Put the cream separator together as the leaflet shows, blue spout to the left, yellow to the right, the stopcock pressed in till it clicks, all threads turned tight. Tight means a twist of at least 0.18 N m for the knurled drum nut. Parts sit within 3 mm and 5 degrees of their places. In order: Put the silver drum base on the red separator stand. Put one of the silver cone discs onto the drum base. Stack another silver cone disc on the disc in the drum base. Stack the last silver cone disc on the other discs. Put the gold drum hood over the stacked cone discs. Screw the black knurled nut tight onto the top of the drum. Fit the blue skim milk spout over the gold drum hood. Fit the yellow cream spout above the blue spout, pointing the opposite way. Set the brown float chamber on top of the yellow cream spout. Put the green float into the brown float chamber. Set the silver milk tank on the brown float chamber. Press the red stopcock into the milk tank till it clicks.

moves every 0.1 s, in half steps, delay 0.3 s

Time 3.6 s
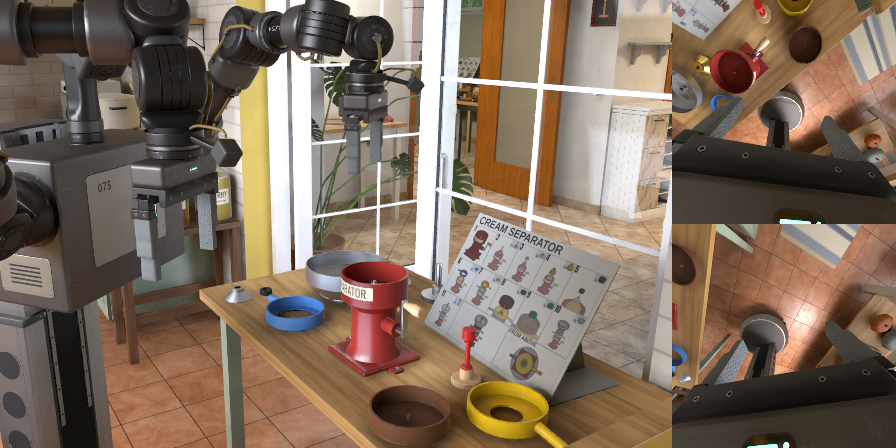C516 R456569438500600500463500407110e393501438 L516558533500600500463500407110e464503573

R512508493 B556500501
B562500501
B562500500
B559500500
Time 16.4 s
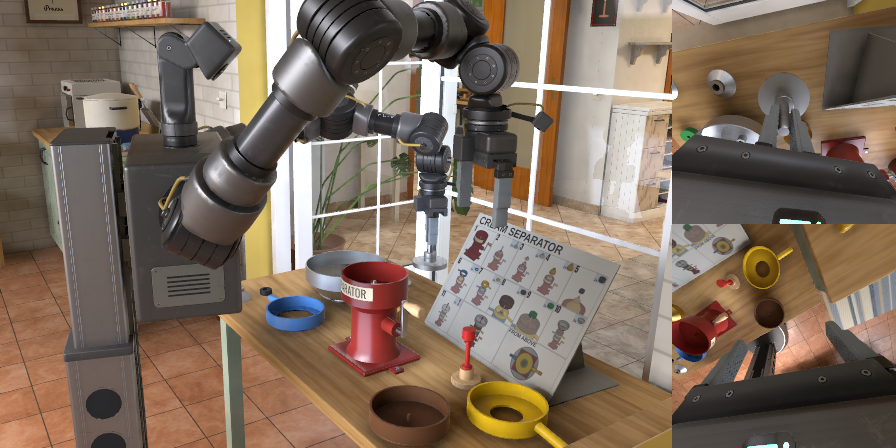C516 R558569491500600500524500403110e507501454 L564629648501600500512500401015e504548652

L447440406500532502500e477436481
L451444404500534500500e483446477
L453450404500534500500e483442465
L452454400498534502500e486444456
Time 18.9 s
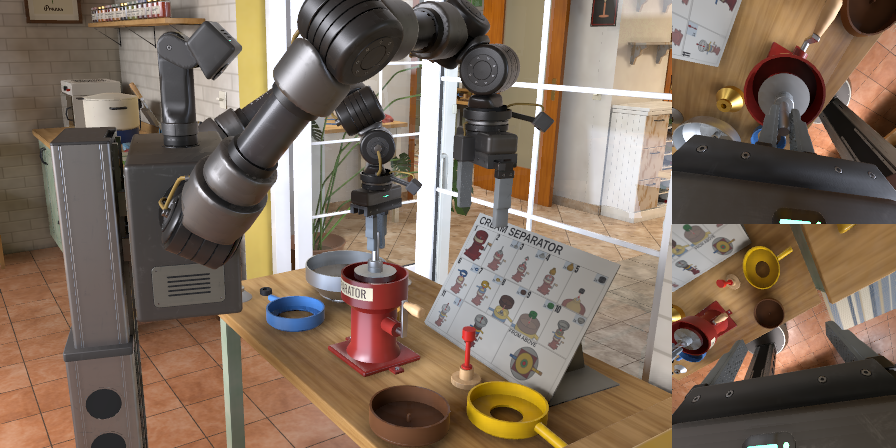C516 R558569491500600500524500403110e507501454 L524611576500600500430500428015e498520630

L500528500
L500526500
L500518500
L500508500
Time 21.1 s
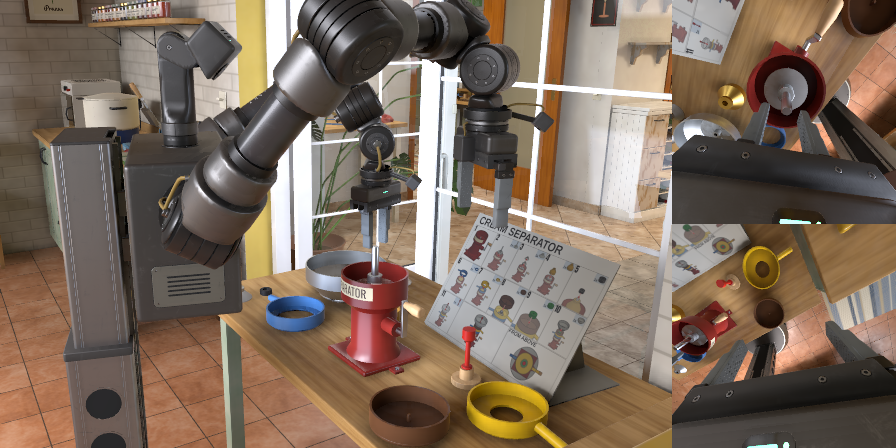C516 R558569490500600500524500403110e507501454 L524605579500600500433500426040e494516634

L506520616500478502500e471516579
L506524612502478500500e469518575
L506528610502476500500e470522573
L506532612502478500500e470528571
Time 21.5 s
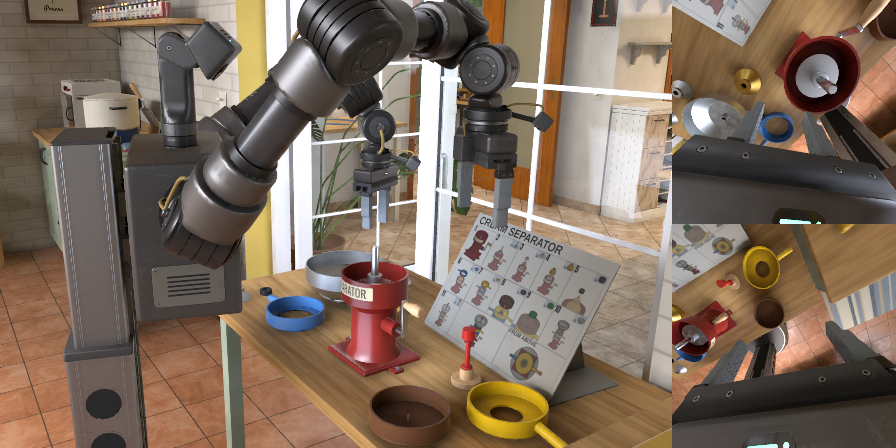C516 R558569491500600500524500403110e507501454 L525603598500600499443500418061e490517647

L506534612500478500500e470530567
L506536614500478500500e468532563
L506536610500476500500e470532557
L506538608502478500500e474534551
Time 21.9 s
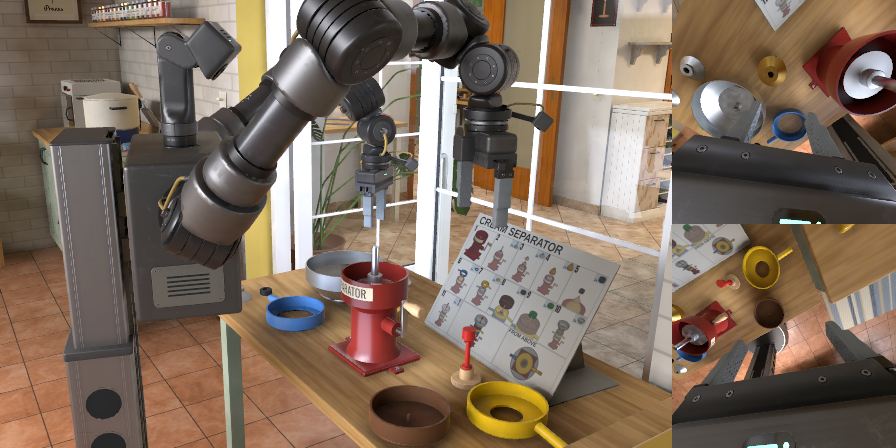C516 R558569490500600500524500403110e506501454 L527609620500600500457500410062e484521662

L506540608502478500500e474534549
L506540608502478500500e475534543
L506542608500476500500e477536539
L506542610500476500500e479536535
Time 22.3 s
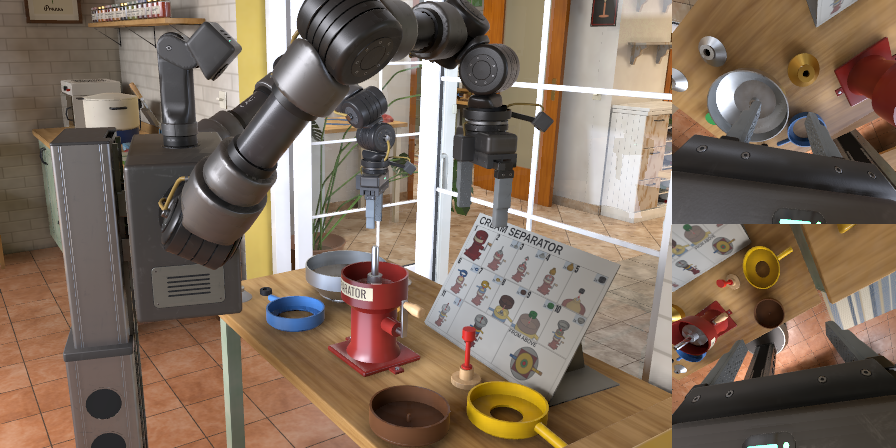C516 R558569491500600500524500403110e506501454 L528616643500600500472499404062e478528674

L506544610502478498500e483534531
L506544606502478498500e489538526
L506544606502478500500e493550526
L506546606500478500500
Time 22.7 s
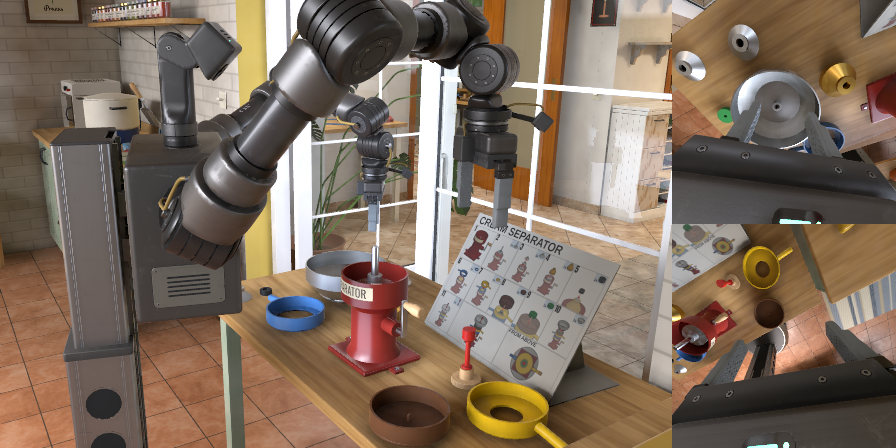C516 R558569491500600500524500403110e506501454 L529625665500600499487499401062e473535682

L506548606500478500500
L508548604502478498500
L508548602502478500500e518556503
L508550602502478500500
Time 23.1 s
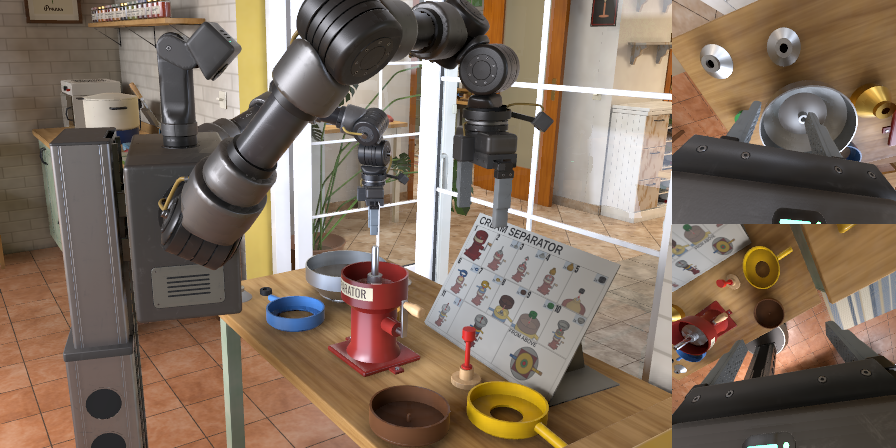C516 R558569490500600500524500403110e506501454 L530634686500600500503500400062e472545688

L507552600500478500500
L507554596500478500500
L507546576502482498500
L506536554502488498500
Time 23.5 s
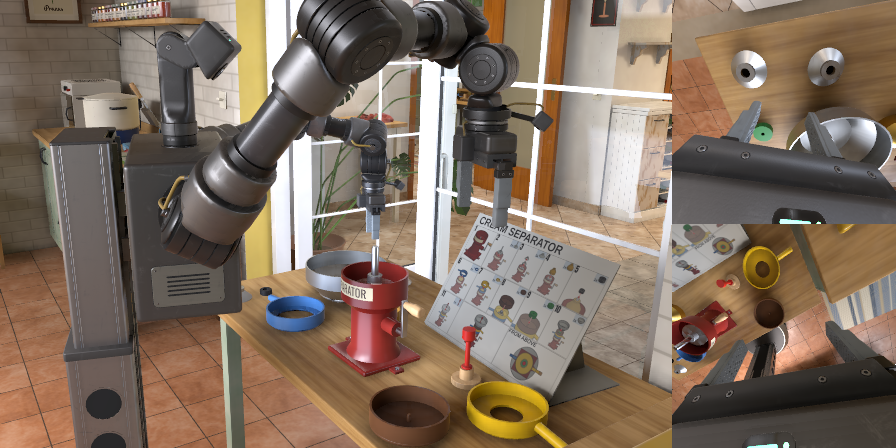C516 R558569490500600500524500403110e507500454 L531645710500600500520500402062e478559687

L505520530502492498500e533552471
L504512514e521534481
hold
hold
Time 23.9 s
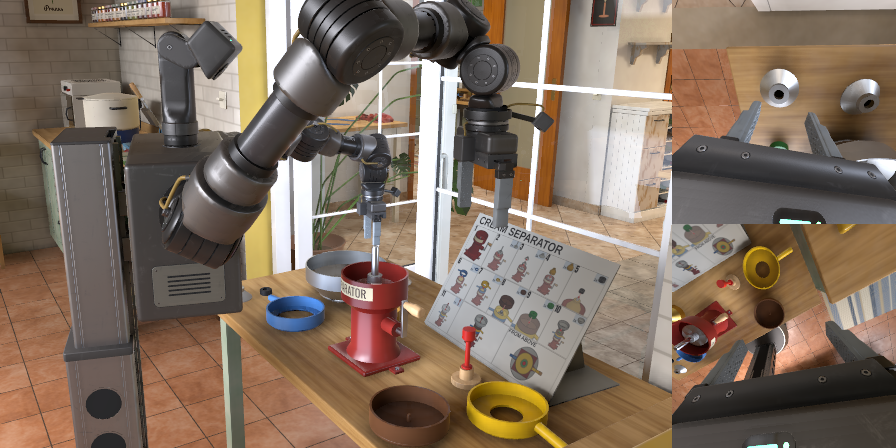C516 R558569491500600500524500403110e507501454 L532653723500600500530500405062e485569682

hold
hold
L502522500
L502546502
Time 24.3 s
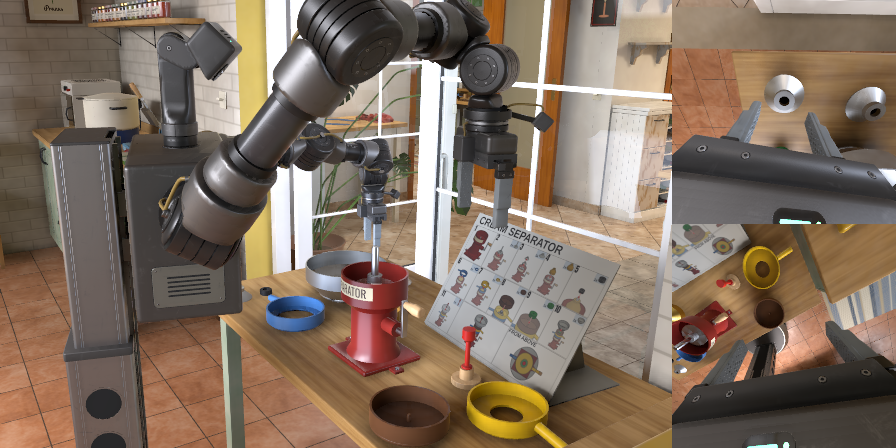C516 R558569491500600500524500403110e506501454 L532655725500600500532500405062e488573680

L502556500
L502548502
L500536500
L498526500
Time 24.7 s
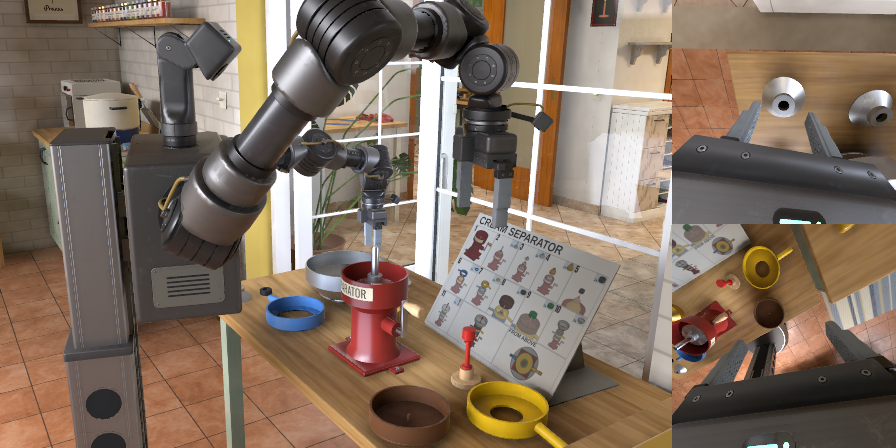C516 R558569490500600500524500403110e506501454 L533662725500600500532500405062e489579678

L500510500500500500500
L500504500
hold
hold
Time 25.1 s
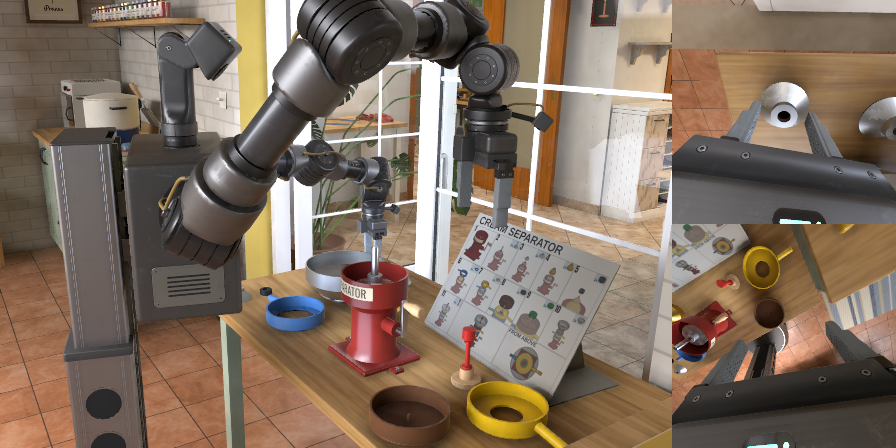C516 R558569491500600500524500403110e506501454 L533667725500600500532500405062e490584677

hold
L500498500500500500460
L500498500500500500460
L500500500500500500460
L500500500500500500460
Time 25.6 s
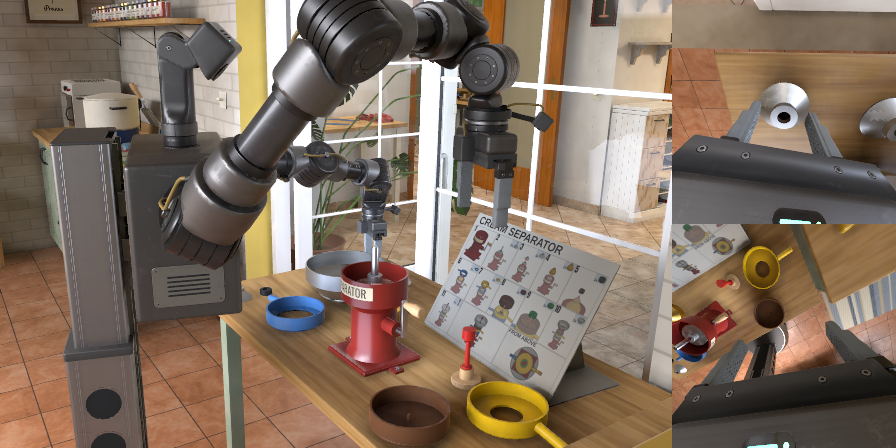C516 R558569491500600500524500403110e506501454 L533667725500600500532500405062e490584677

L500506500500500500467
hold
L500492500
L500466500
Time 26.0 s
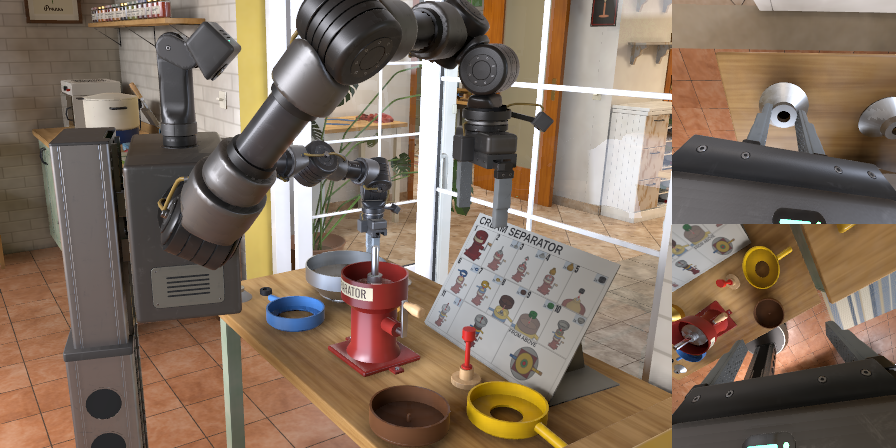C516 R558569490500600500524500403110e507501454 L533666725500600500532500405033e490584677

L500444494500502500500
L497436480500504500500
L494438456498510502500
L494436432498516502500e440416554
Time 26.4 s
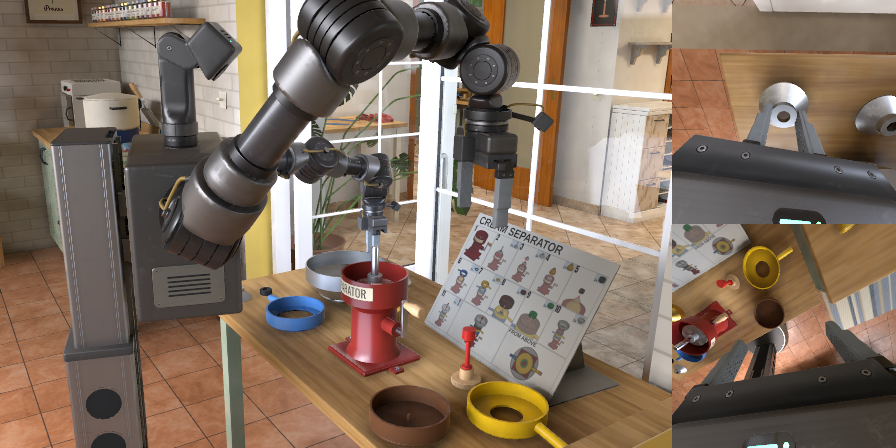C516 R558569491500600500524500403110e506501454 L533661725500600500532500405032e489579678

L495432412500520500500
L493428402500522500500
L492430398498522500500e463438517
L494432394498522502500e472438505
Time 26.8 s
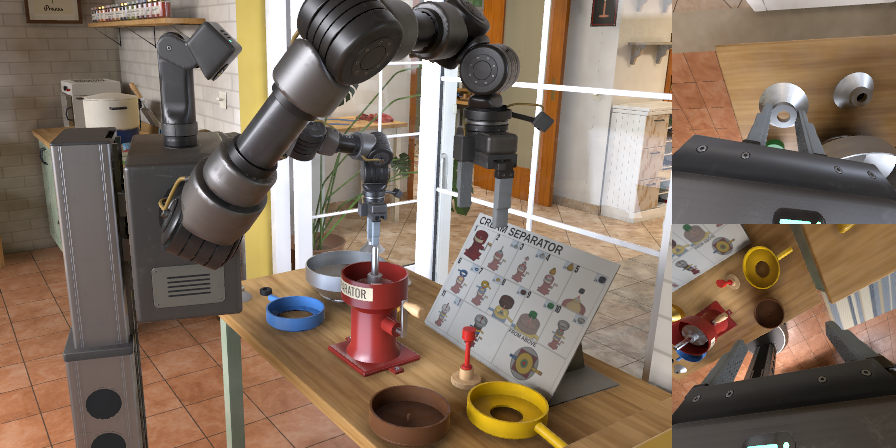C516 R558569491500600500524500403110e506501454 L532650716500600500524500403032e483567684

L494436392498522502500e484436495
L492438394498520502500e490438488
L492438392498520502500e497442482
L492438392498522502500e503438474
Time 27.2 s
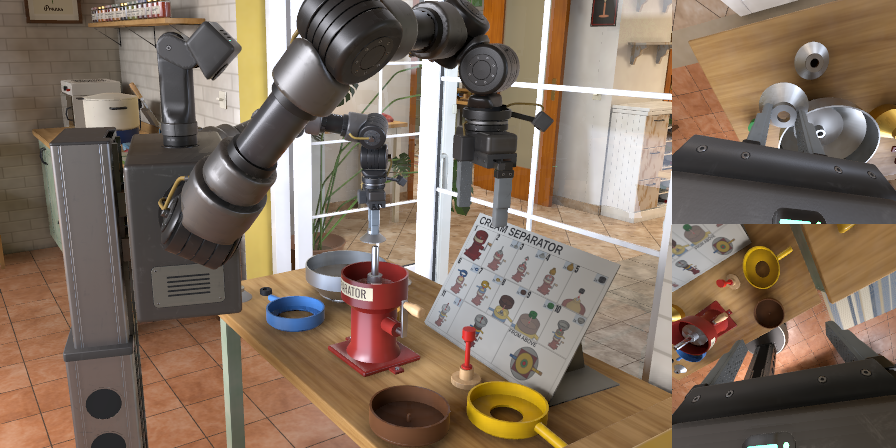C516 R558569490500600500524500403110e507501454 L531634693501600501507501400032e472550689

L492440390498522502500e507440470
L492442390498522502500e511438464
L494444388498522500500e513436458
L494446390498520502500e516442453
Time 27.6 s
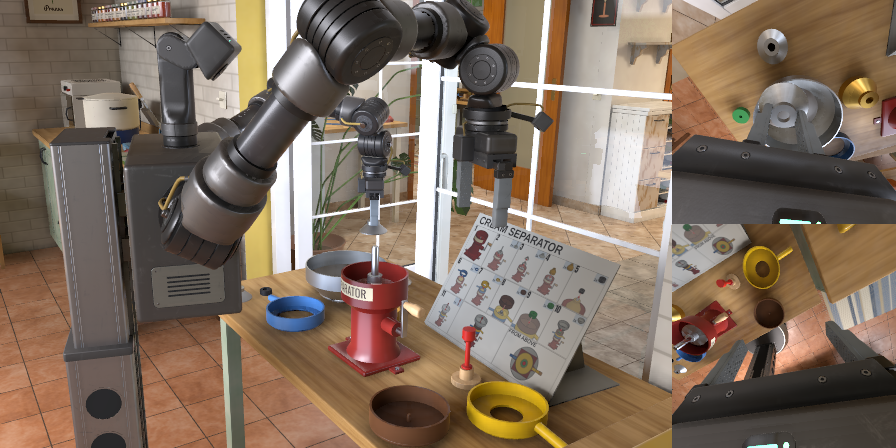C516 R558569491500600500524500403110e507501454 L530623675500600501494501400032e471541687

L492444388498522502500
L492446390500522502500
L494448388500522500500e520450441
L494450388498522500500e516440431
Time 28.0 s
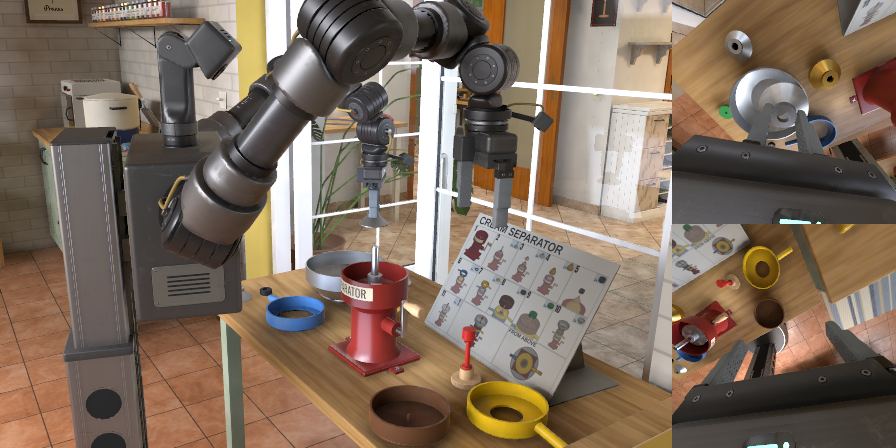C516 R558569490500600500524500403110e507501454 L528611650500600500477500403032e474527676

L494452386498522500500e516444429
L492454386498522500500
L492458386500520502500
L494462388500520502500
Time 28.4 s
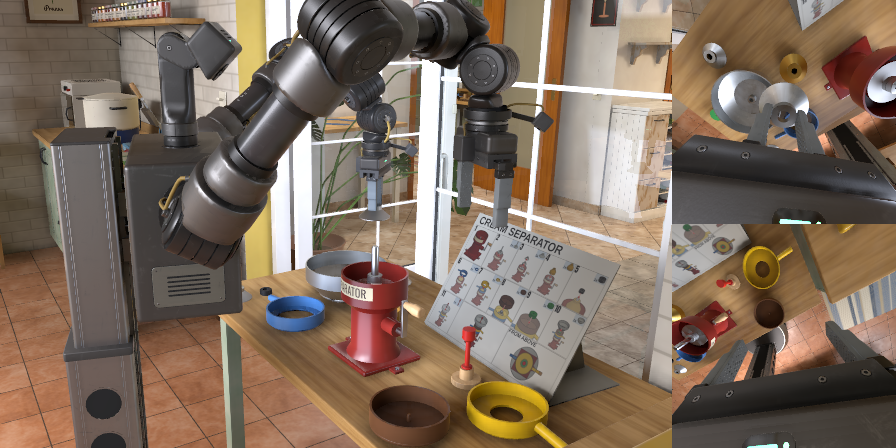C516 R558569491500600500524500403110e507501454 L527602631500600500464500407032e477519667

L494468384500522500500
L494474382498522500500e521476419
L492488380498522500500e523482415
L492506382498522500500
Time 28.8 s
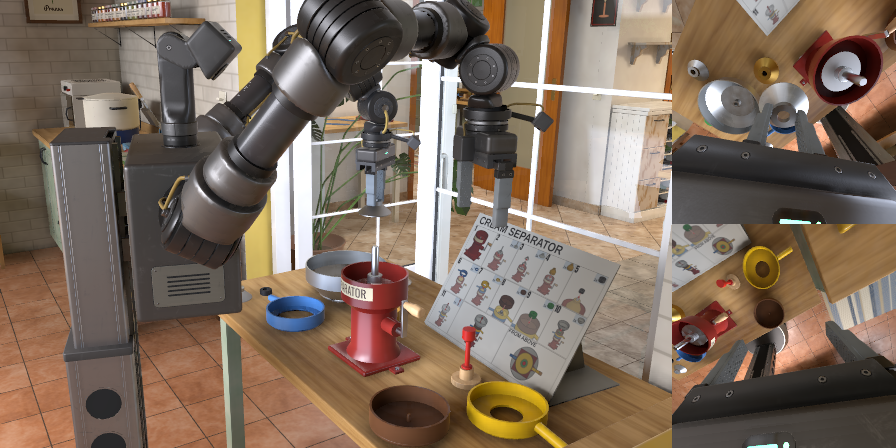C516 R558569491500600500524500403110e507501454 L526593608500600501451500413032e482511653

L494532396500522500500
L498560428498520500500
L499572460498514500500
L500562486498508500500
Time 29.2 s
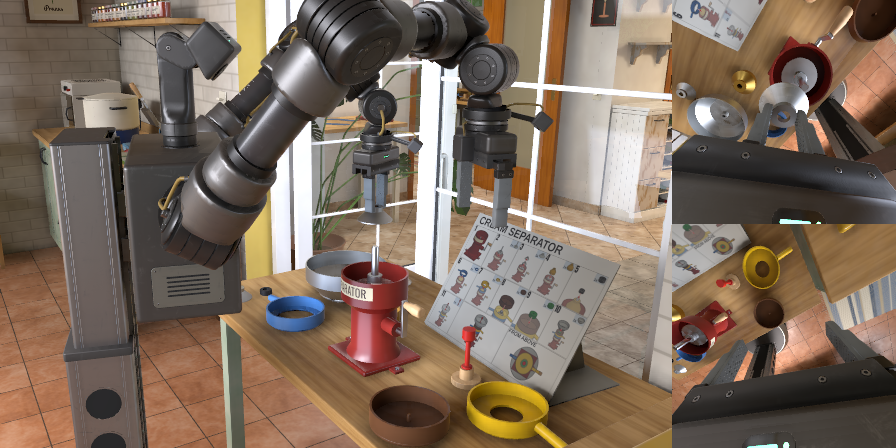C516 R558569490500600500524500403110e507501454 L524592584500600500438500422032e487508636

L498540498
hold
hold
hold
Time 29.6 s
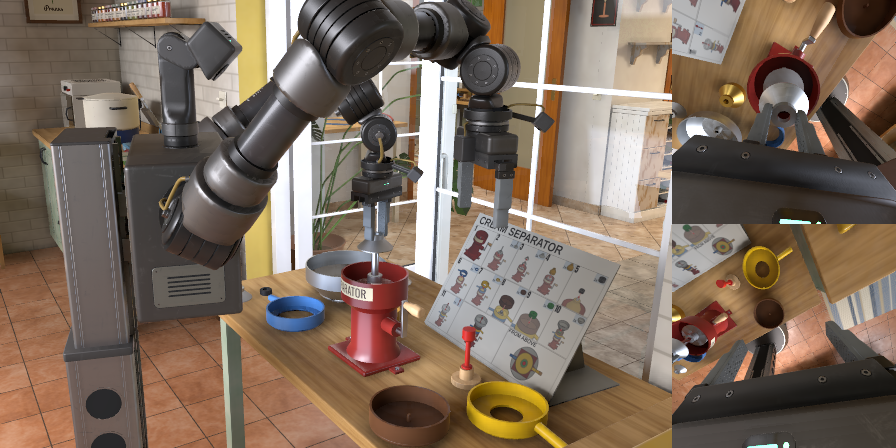C516 R558569491500600500524500403110e507501454 L524606576499600500431500427032e496516629

hold
L502500502
hold
L500504500
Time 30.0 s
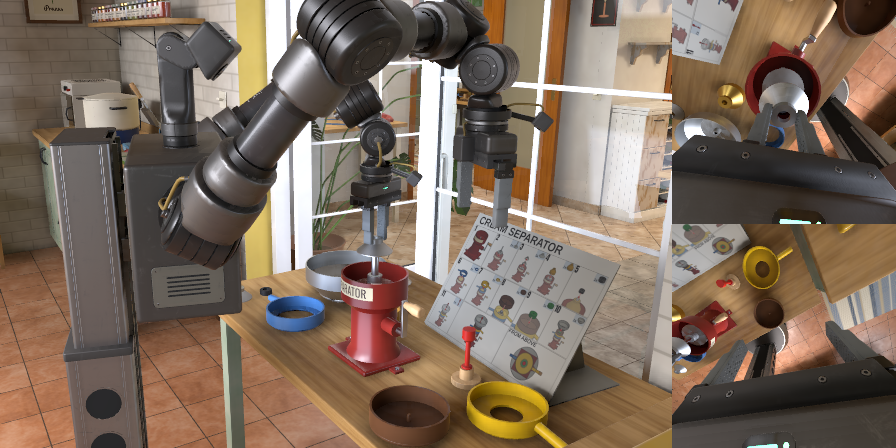C516 R558569490500600500524500403110e507501454 L524606576500600500431500427032e496516629

L500510500
L500518500
L500524500
L500534500
